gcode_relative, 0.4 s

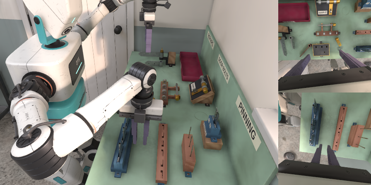R 411 -293 1002, -1 0 -100, 99 -12 -1, 23. L 449 231 1134, 0 0 -100, 0 -100 0, 128. Base. Camera 401 -770 1545, 1 81 -58, 100 0 2

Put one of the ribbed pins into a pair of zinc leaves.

T1 G91 G1 X87.9 Y-1.7 Z6.5
